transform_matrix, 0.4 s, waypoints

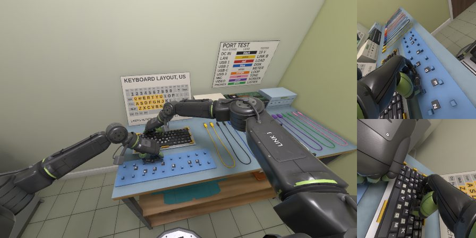R 573 22 11, 7 -2 -100, 25 97 -1, 15, tips 17 26 107, 17 68 108, 6 43 74, -10 41 66, -22 39 60. L 427 38 6, -1 0 -100, 3 100 0, 3, tips 17 -33 107, 18 -59 108, 7 -43 65, -10 -41 58, -22 -41 53. Base. Camera 107 -17 517, 75 -16 -64, -20 -98 0
right matrix: -0.966 0.248 0.071 0.573 0.247 0.969 -0.025 0.022 -0.075 -0.007 -0.997 0.011; gripper: 0.015; thumb: 0.017 0.026 0.107; index: 0.017 0.068 0.108; middle: 0.006 0.043 0.074; ring: -0.010 0.041 0.066; little: -0.022 0.039 0.060
left matrix: -1.000 0.029 -0.008 0.427 0.029 1.000 -0.001 0.038 0.008 -0.001 -1.000 0.006; gripper: 0.003; thumb: 0.017 -0.033 0.107; index: 0.018 -0.059 0.108; middle: 0.007 -0.043 0.065; ring: -0.010 -0.041 0.058; little: -0.022 -0.041 0.053
base: 0.000 0.000 0.000

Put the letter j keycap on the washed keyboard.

right matrix: -0.950 0.302 0.078 0.573 0.301 0.953 -0.023 0.025 -0.081 0.002 -0.997 0.008; middle: 0.006 0.043 0.075; ring: -0.010 0.040 0.066; little: -0.021 0.039 0.059
left matrix: -1.000 0.029 -0.009 0.427 0.029 1.000 -0.001 0.038 0.009 -0.001 -1.000 0.005; gripper: 0.000; thumb: 0.017 -0.038 0.104; index: 0.019 -0.052 0.105; middle: 0.007 -0.044 0.063; ring: -0.010 -0.042 0.056; little: -0.022 -0.042 0.051
